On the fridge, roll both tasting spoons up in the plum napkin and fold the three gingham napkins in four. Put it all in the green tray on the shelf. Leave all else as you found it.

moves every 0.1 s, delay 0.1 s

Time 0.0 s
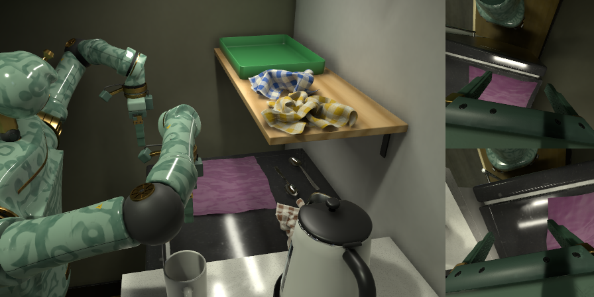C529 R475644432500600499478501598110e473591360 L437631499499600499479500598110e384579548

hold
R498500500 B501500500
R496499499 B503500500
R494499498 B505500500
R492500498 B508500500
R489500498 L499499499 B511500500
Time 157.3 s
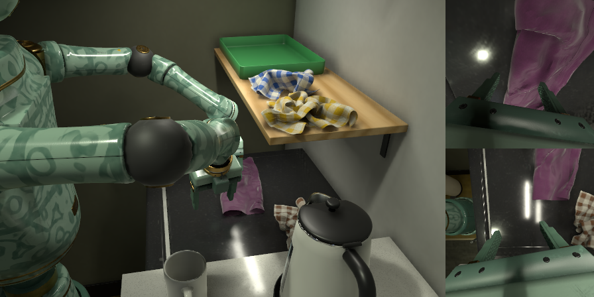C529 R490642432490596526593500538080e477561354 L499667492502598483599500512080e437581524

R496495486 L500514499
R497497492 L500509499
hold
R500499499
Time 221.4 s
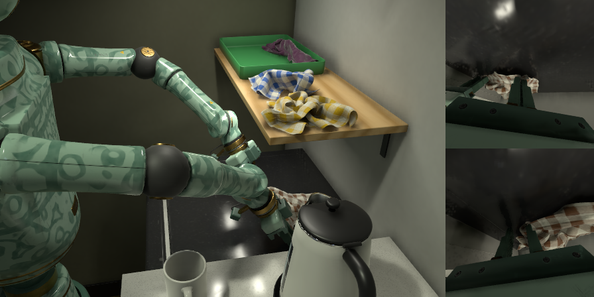C529 R542670431554584505498495600026e474585380 L525660474552580471547501588002e441577518

L480497521501497500500
L481498518
L485499512500498501500
L490499508
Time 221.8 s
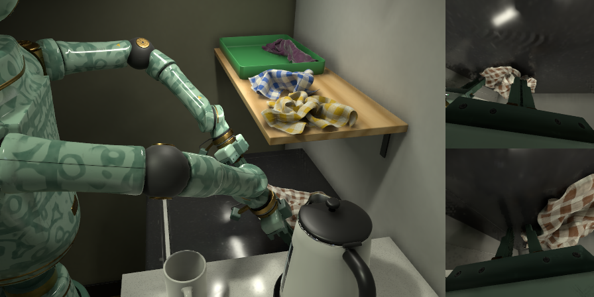C529 R542671431554584505499495600025e474585380 L517659482553581474544500590002e437574526

L495500504500499500500
hold
hold
hold
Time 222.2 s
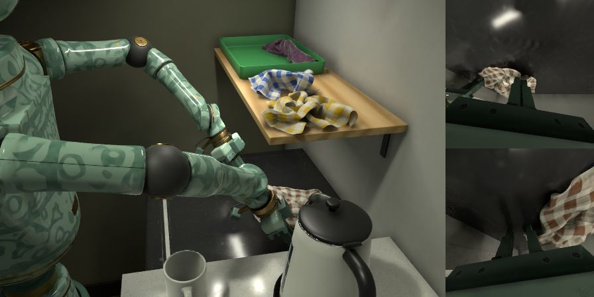C529 R542671431554584505499495600025e474585380 L516659483553581474543500590002e436574528

hold
R499494497499501500500 L496494503501499501500
R497486497498501501503 L491487507501498501500
R494477499498501501500 L485480510501498502500
R490473500498502502504 L480477513501497502500
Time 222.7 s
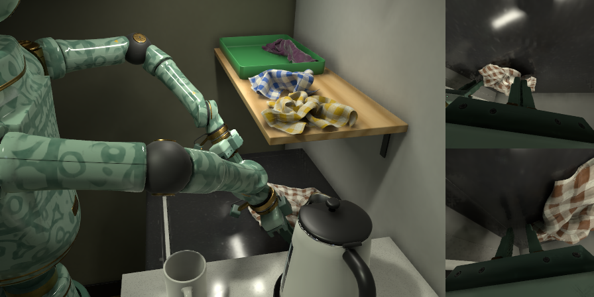C529 R541666430553584502500497600025e475581378 L513654485553582476542500591002e433570531

R487473500498502503500 L478476514501496503500
R486477500498501504500 L478477514501496503500
R484482501499500504500 L477477514501497503500
R482485503499499505500 L476478514501497503500
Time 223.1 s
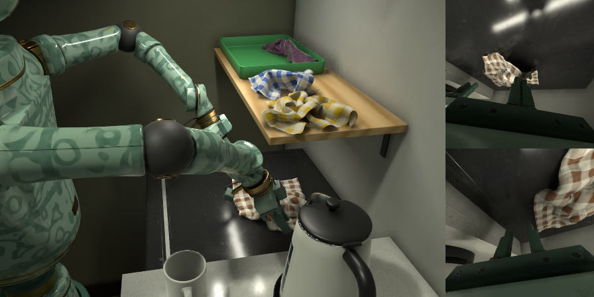C529 R535656430550587499501500600029e477571376 L504644491551584480537500593002e425562539

R478487506499499506500 L476478515501496503500e476491517
R476488510499498506500 L476479515501496503500e475497517
R472490513500497507500 L475479515501496503500e475494515
R469492515500497508500 L475480514501497504500
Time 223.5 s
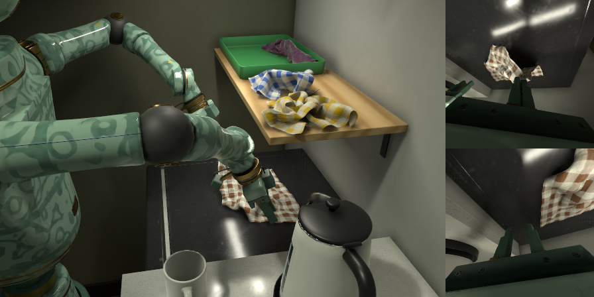C529 R525652434542591500498501600029e477566376 L494636498549586484532500595002e414559546

R470493515500497508500 L476481513501497503500
R472497514500497507500 L478486511501497503500
R478498512500497506500 L484489509
R484499509500497504500 L490493506500499502500
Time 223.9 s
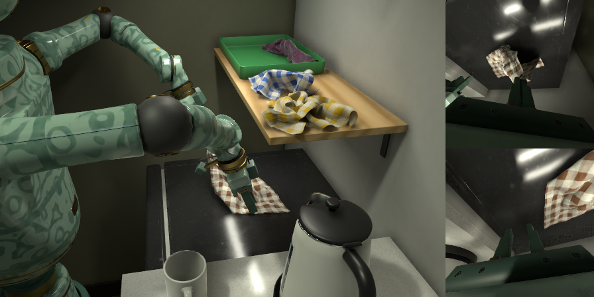C529 R514650440533594501494501600029e476563378 L485629503546588487528500596002e406556550

R491500505 L494496503500499501500
R497500501
hold
hold
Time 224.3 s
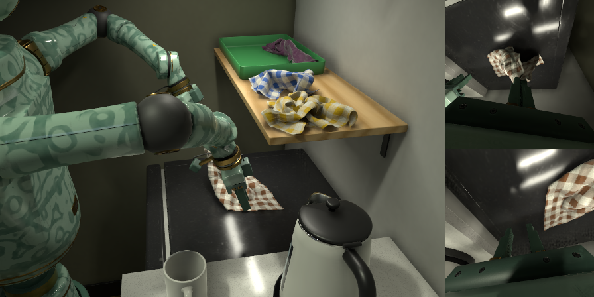C529 R512650441531595502493500600029e476563378 L484628503546588487527500596002e404556551

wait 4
R499499500501504501500 L495506499500500501500
R498498500502509502500 L490513498501500502500
R496497499503514503500 L485520497501500503500
R495497499503516504500 L482524496501500504500e499514502
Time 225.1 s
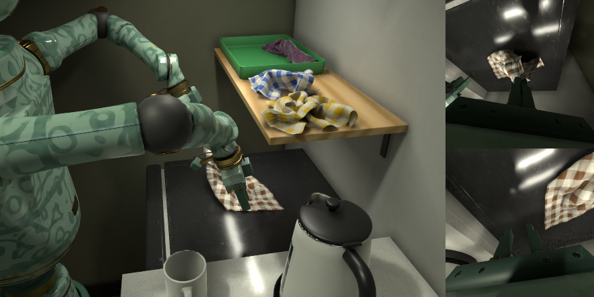C529 R512649441530596501501498600029e476563378 L482632503544589488528500596002e404557551

R496497499503517504500 L481526496501500504500e499516502
R497497500504517504500 L482525497501500504500
R497497500505517503500 L484523497501500504500
R497499499505517503500 L485523496501500504500
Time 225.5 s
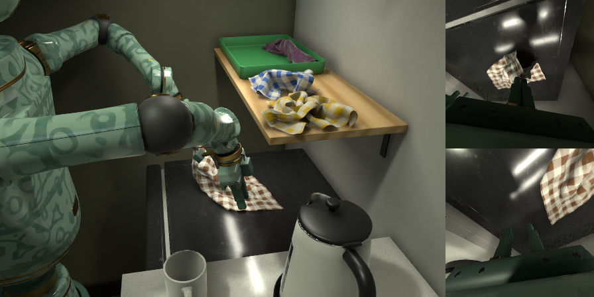C529 R510648441524597500526494596029e476564378 L474642502539592489527500596002e404563552

R498499500505516503500 L487522496501500504500
R500500501505516503500 L488522497501500504500
R500500501506516502500 L489523497501500504500
R500499501507517502500 L490522496501500504500
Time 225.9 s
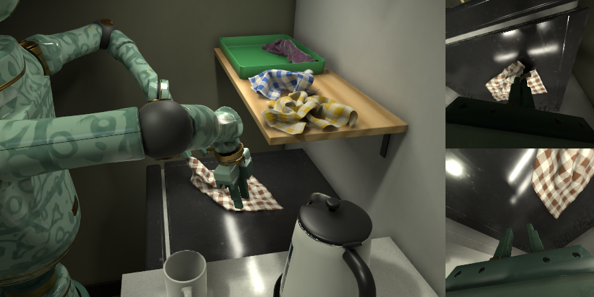C529 R510648441520598501548489587029e477565376 L469652500533594490528500596002e406567551

R500500500508517502500 L491521495501500504500e506515497
R500500501508517502500 L491520496501499504500e505516497
R500500502508516501500 L492518497501499503500
R501499501508516500500 L493514497501500503500
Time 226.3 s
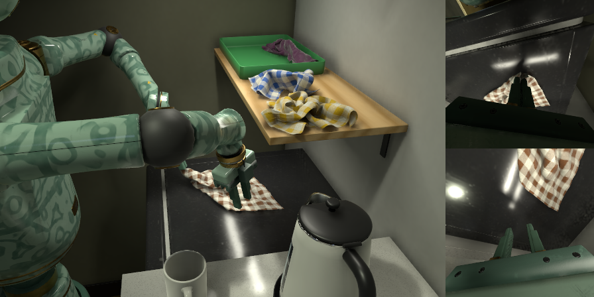C529 R510648442519598508569481570029e477567373 L465661499528596492527500596002e409572550

R502499501508516500500 L495510497
R502500501508516499500 L496506498500500501513
R503501502508516499500 L497502499
R503501503508516498500 L497500500500500500513
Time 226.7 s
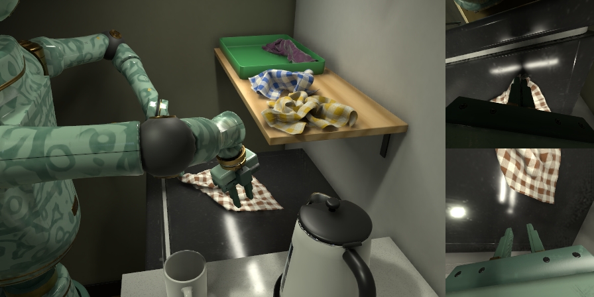C529 R511648442522596514583474550029e478569369 L463665498525596492527500596015e410574549

R504501503507515498500
R504502503506513498500 L499499500500500500504
R503502503504510498500 L500498499
R501501502503507498500
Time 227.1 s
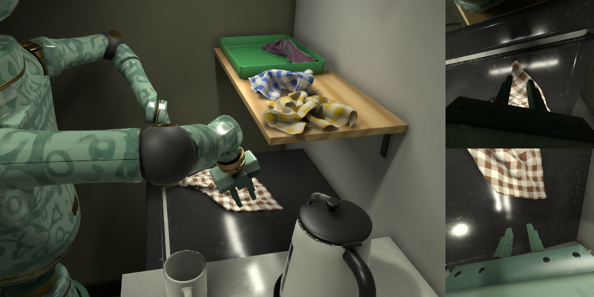C529 R512649443528594518590468529029e478571368 L462665498525596492527500596030e409573549

R500500501
L499499500
hold
hold
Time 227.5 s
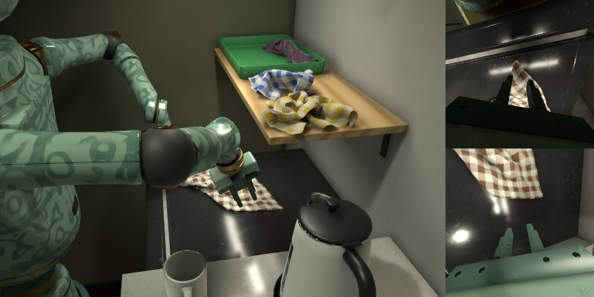C529 R513649444530594518591466525029e478571368 L462664498525596492527500596030e409573549

R501499501501504499500 L501494500502504501500
R502499502503509499500 L502488501504508503500
R502499502505514498500 L503482502506512504500
R503498503507517498500 L504478502508515504500
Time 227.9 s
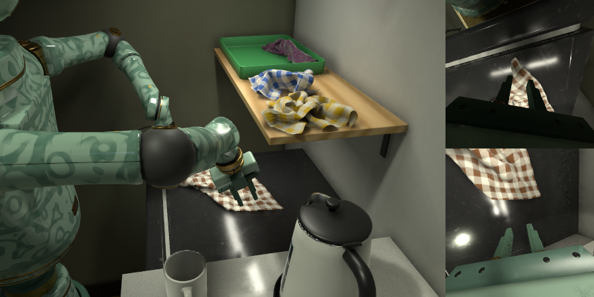C529 R514649445534592518592464513029e478572369 L463660498522597495537497593030e411570549

R503497504507518498500 L505477503508516504500
R504498504507517498500 L506479503508516504500
R504498504506515498500 L507483503508516503500
R504498503506514498500 L508486503507516502500
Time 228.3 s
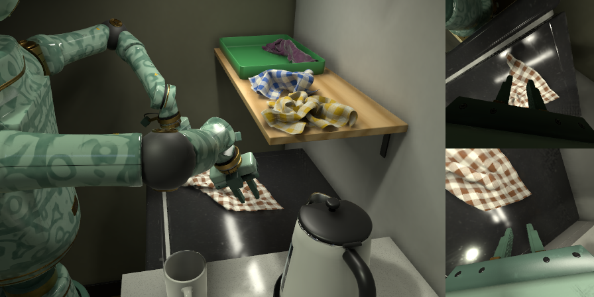C529 R515648446541590518591461486029e477574370 L466652500516599502558489581030e415564546

R503498503506512498500 L508489503506516501500
R502498504506511498500 L508492503506516500500
R503498505505510499500 L508493504506516499500
R503498504505509499500 L509493504506517499500
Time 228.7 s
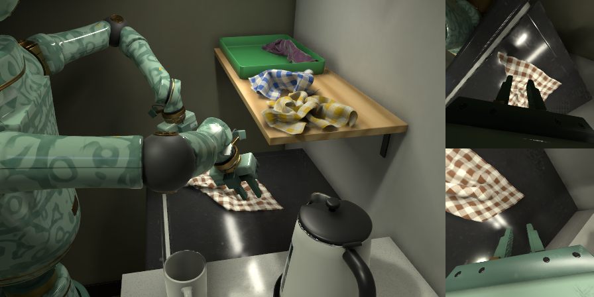C529 R517648448546587518587461468029e477575371 L469648501517598506575483564030e416561545

R503498504505509499500 L510494504506517499500e503495498
R503498503506509500500 L510495504505518498500e502495498
R503498504506508500500 L510495504505518498500e502497498
R503498504505507500500 L510495505505518499500e500499500
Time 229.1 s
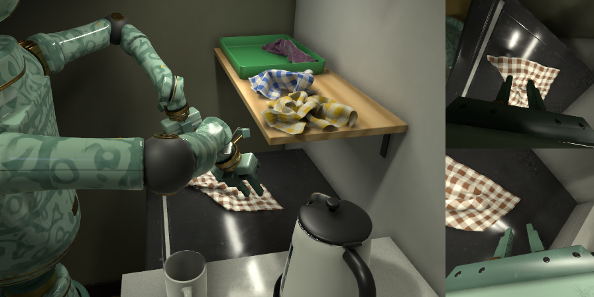C529 R518647450548585519581464454029e477577372 L474646503521597508589477540030e417560544

R502499504505507500500 L509496505505518499500
R503497504506507500500 L510495505505518499500
R503498504506507500500 L510496505506518499500
R503498504505507500500 L511496505506518498500
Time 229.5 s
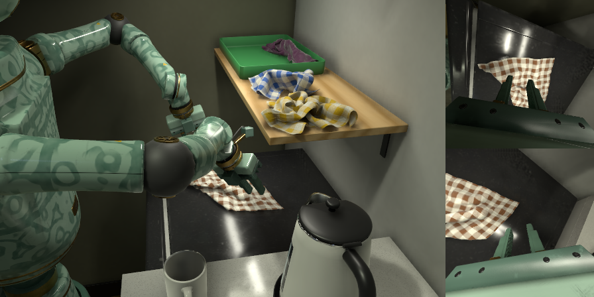C529 R520646452550584521576468443029e477579372 L478644505525596510596474514030e417560544

R503499504505506500500 L511497505505518498500
R503498505506506500500 L511497505505517498500
R503498505506506500500 L512498505505516498500
R503498505506507500500 L512498504505516498500
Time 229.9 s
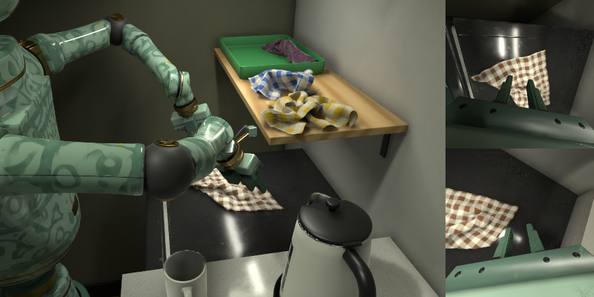C529 R521646454552582523571474434029e476581373 L483643507530595510595471488030e417561545

R504498504505507500500 L512498504506516499500
R504498505505507500500 L512498505506516498500
R504498505506506500500 L513499505506515498500
R504498505506506500500 L513499506506515499500
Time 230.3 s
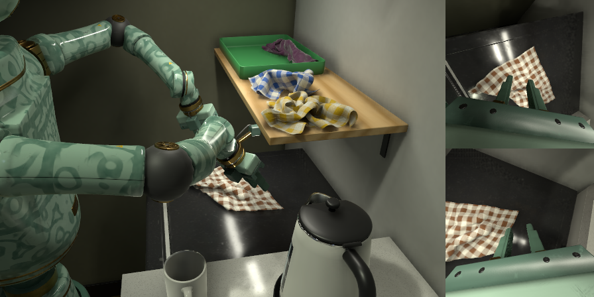C529 R523645456554581524564479426029e476582374 L489643509534593510589471464030e418562544

R505498505506507500500e499499505 L513499505507516500500
R505499505506507500500e499497506 L513498505508516500500
R505498506506506500500e499498506 L513498505509515500500
R505498506506506500500e499499506 L514498505509515500500
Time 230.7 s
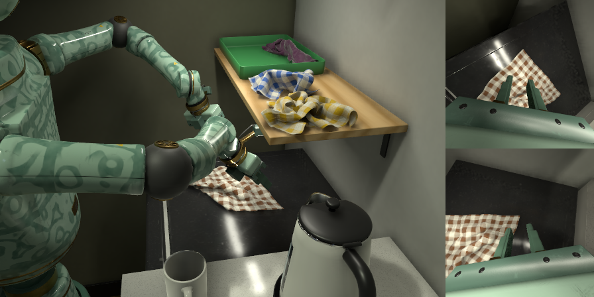C529 R525645458556579525556486419029e475582376 L494643511537592512578477442030e421562542

R506498505505507500500e499499506 L514499506510516500500
R506498506506507500500e499499507 L515499506510516500500
R505498506506506500500e499500507 L515499506510516501500
R506497506506506499500e498499506 L515498506511515501500
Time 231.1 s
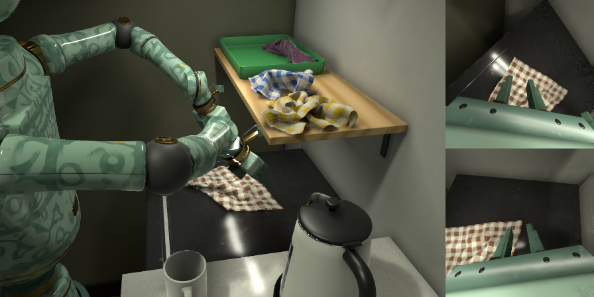C529 R528644461558577526548493413029e475582379 L501643514539591516562487423030e424562540

R505499505505505499500e498500507 L513498505510514501500
R505498505505505500500e499499508 L512498505509512500500
R503499504504504500500e499498505 L509499504506510500500
R503498503e499497503 L506500503504507500500
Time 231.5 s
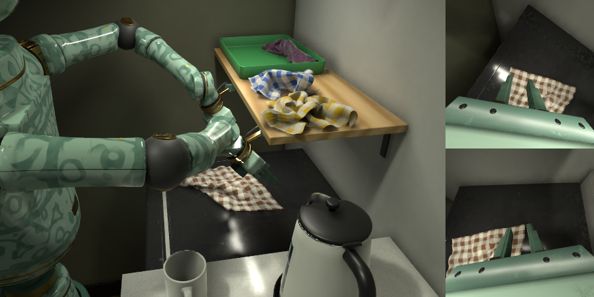C529 R530644463561575527542499409029e474581382 L506642516542589520547498412030e427563537

R501499502501501500500e499498502
L501499500501501500500
hold
hold
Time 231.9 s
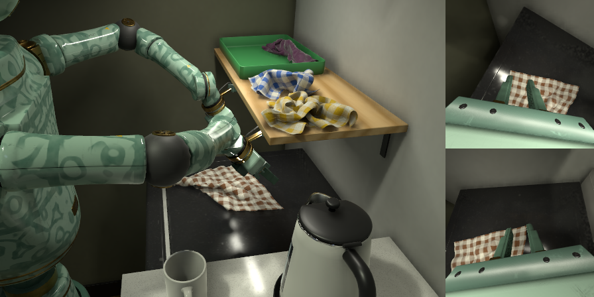C529 R530644463561574527541500409029e474581383 L507642516542588520544500410030e427563537

L499500499
R499505499e501510498 L499506499e499512503
R500514499e503523496 L499515499e497530507
R500524499e504533496 L500523500e497543509
R501527500e504535497 L500527501e497547508
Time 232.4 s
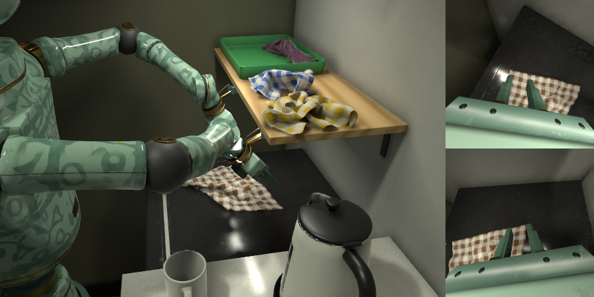C529 R530648463561575527541500409029e475589382 L507647516542588520544500410030e426573539

R500526500500500500500e504533497 L500525500500500500500e497544507
R500521500e505530497 L499522500e497541506
R499516499e506527495 L499516500e497538506
R499507500e506519495 Le496529505
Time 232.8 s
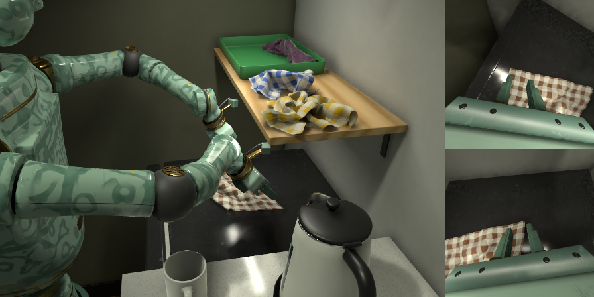C529 R531658463561575527541500409029e477602380 L507657516542589520544500410030e425591542

Re503509497
hold
hold
hold
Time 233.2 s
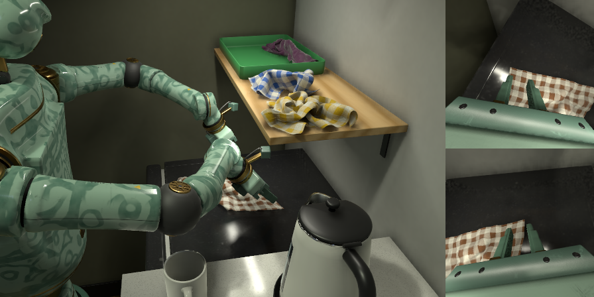C529 R530659463561575527541500409029e478604379 L507657516542588520544500410030e424594543

R502502502500501500500 L502504502
R504503505499502501500e497497512 L504506505500499500500
R506505508499503502500e496494519 L506509507499498501500
R507507509499503502500e495493523 L507511508
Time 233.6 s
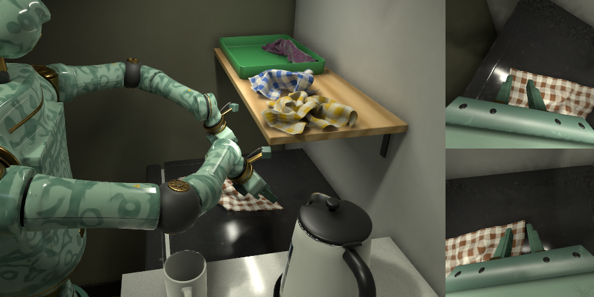C529 R532660465560575526539500408029e477603384 L508659518542588521545500411030e425595542

R508509508499503502500e493497522 L507514507499499502500
R507509507499503502500e491501520 L506514506
R505511505e492503517 L505514504
R505511503e493504512 L503514503
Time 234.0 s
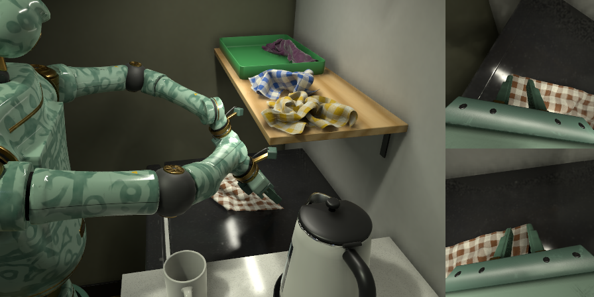C529 R535664468559578522535500406029e474603392 L511665521539590520546500411030e427598540

R504512501e495504509 L502514502
R502511501 L502512501
R501509501 L501510500
R501506501 L500507500
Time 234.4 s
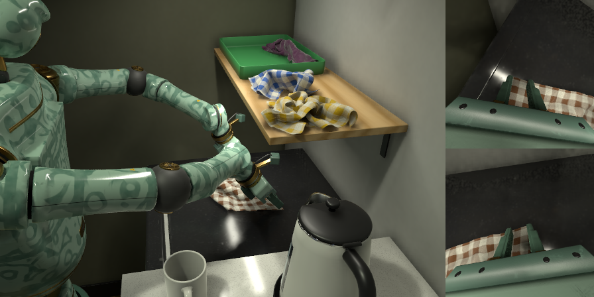C529 R537669469559578522535500406029e472605396 L512671521539590520546500411030e428600538

R500504499 L499503500
R500502500500500500497 L499503500500500500497
R500502500500500500508
hold
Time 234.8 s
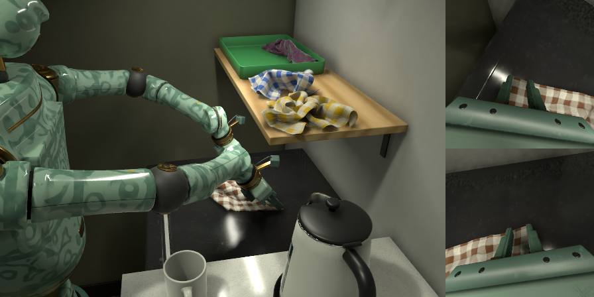C529 R537670469559577522535500406026e471605396 L512672521540589521546500411027e428601538

hold
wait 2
R500503499
R500505500499500501496 L500504500499500501496
L500504499
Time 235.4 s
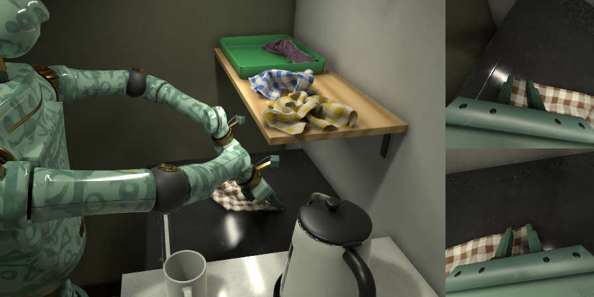C529 R537670469560577522535500406023e471605396 L512672521540589520546500411026e428601538

R499505501499500501495 L500504498500500500492
L501504498
R499505501500500500495 L501504498499500501496
R499505502 L501504498499500501500
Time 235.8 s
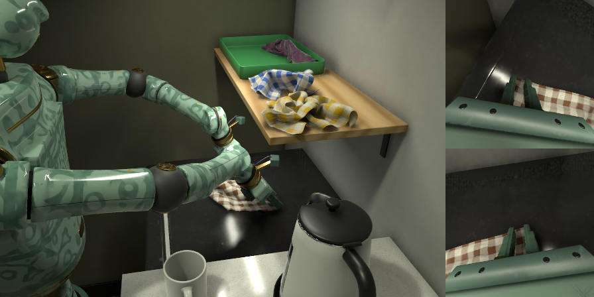C529 R537670470560577522535500406014e471606397 L512672521540589521546500411015e429601538

R499505502499500501495 L501504498500500500495
R498505502 L501504498
R498505502500500501496 L501504498499500501497
R498505502500500501500 L501504498499500501500
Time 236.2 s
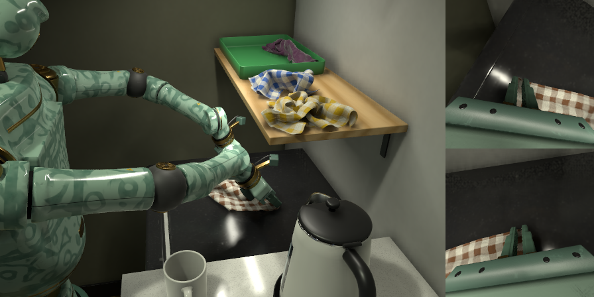C529 R536670470560577522535500406009e470606397 L513672520540589521546500411005e429601537

R499505502500500501495 L501504498500500500495
R498505503500500501495 L501504498500500500500
L501504498
L501504498
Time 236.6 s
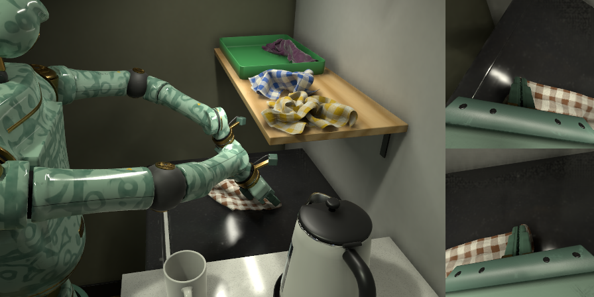C529 R536670471560577522535500406002e470606398 L513672519540589521546500411002e429601537

hold
hold
R497498498 L499496497
R493490496 L496487495500501500500
R490480491e516477481 L494477492501502498500
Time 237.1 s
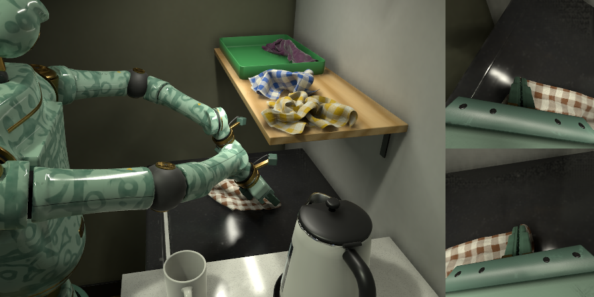C529 R535669471560577522535500406001e472604395 L513671519540589521546500411002e429600538

R486473487500501500500e517470477 L491471488501503497500
R484472482500502500500e516471474 L489470485501503497500
R483474480500503499500 L488474484501503498500
R483474479501504499500 L489475482502504497500
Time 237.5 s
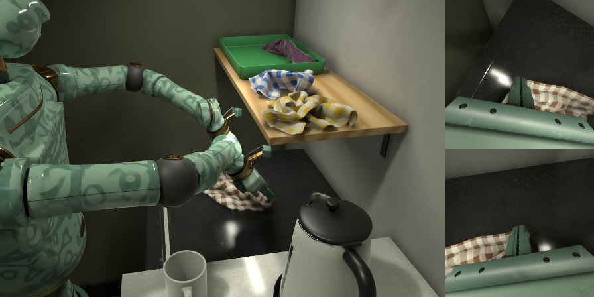C529 R529659465560577521533500406001e478592385 L509659514544587520542500409002e426595541

R482473479501504499500e508468481 L488475481502504497500
R482473480500504499500e505466484 L487474481502504497500
R482472481500504499500e503469485 L487474483501503497500
R481472482500504499500e501472486 L487473485501503497500
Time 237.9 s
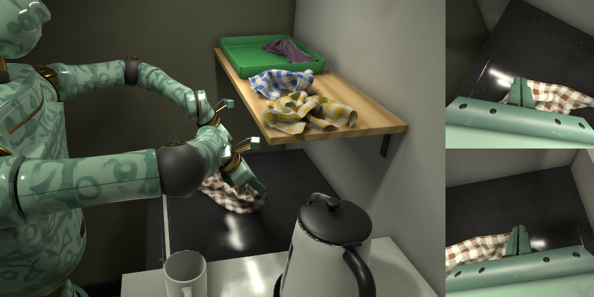C529 R522648456563575518528500404001e481580377 L504648506549585520537500407002e424591543

R481471482500504499500 L487472485501503497500
R480470483500503499500 L486472485501503497500
R480469483500503499500 L486471485501503497500
R481469485500503499500 L486470486502503497500
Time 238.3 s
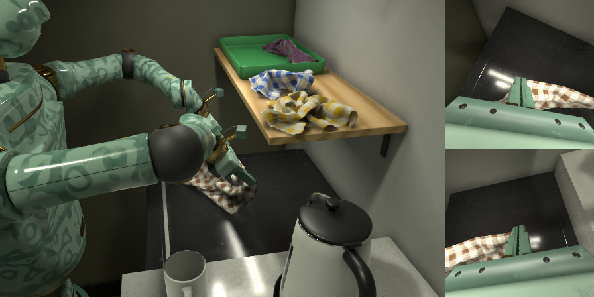C529 R514636449565574516523500403001e480569371 L499637500554582519533499406002e423585545

R483469486500503499500 L488469488502503497500
R487467489500503499500 L492468490501503497500
R491466491500503499500 L495467492501503498500
R494466493500503499500 L498466494501503498500
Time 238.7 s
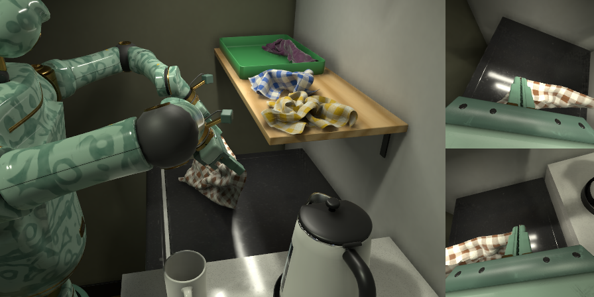C529 R508623444567573513519500402001e478559367 L494624495559579518529500404002e422579545

R496465495500504499500 L500466495501503497500
R498464496500504499500 L502465496501503497500
R499463497500503499500 L503464497501503497500
R499467497500503499500 L504466498500502497500
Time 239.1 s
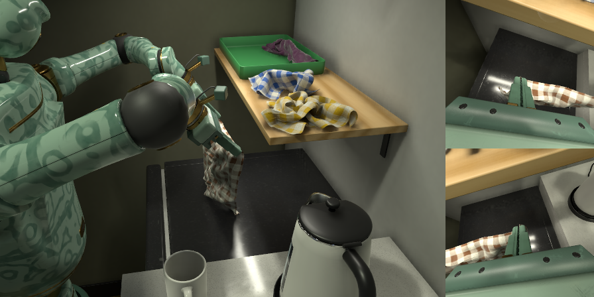C529 R507609442569572510514500401001e475551365 L495609493562576516525500403002e422572544

R499470498 L504470499500502497500
R499476499500502499500 L504477500501502498500
R500483499 L503484501
R499492499500501499500 L502491500500501499500
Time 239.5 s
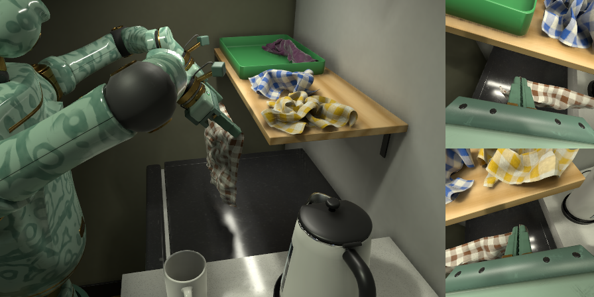C529 R507598441570571508511500401001e472545365 L497598493565574515522500402002e422568544

R500497499 L501496500
hold
hold
L499500500
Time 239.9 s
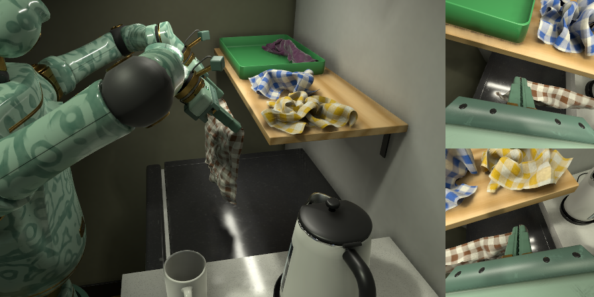C529 R507596441570571507511500401001e472545365 L497596493566574514522500402002e421568544

hold
hold
hold
hold
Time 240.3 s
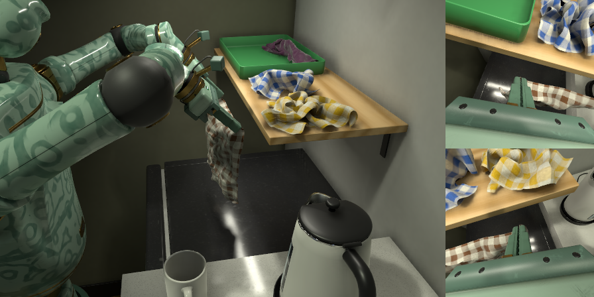C529 R507596441570571507511500401001e472545365 L497597493566574514522500402002e421568544

hold
hold
hold
hold
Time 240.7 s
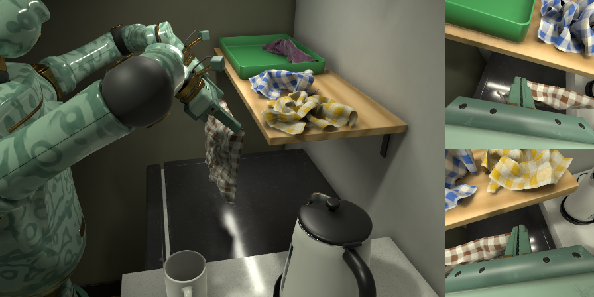C529 R507596441570571507511500401001e472545365 L497597493566574514522500402002e421568544

hold
hold
hold
hold
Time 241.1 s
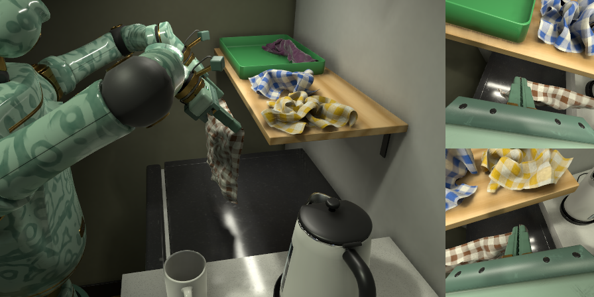C529 R507596441570571507511500401001e472545365 L497597493566574514522500402002e421568544

hold
hold
hold
hold
